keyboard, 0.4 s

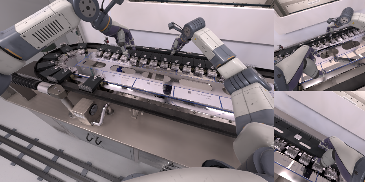R 241 340 677, -21 97 11, 27 -5 96, 35, tips 16 27 124, 20 78 125, 4 77 125, -12 76 121, -28 86 110. L -27 220 447, 40 91 -13, -32 0 -95, 37, tips 15 -11 125, 15 -82 126, 6 -44 74, -10 -40 66, -21 -39 60. Base. Camera 460, 0 73 68, 100 0 0

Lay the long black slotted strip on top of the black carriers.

R> d24 f17 w56 x15 thumb -1 0 1 little 0 -1 0 L> x1
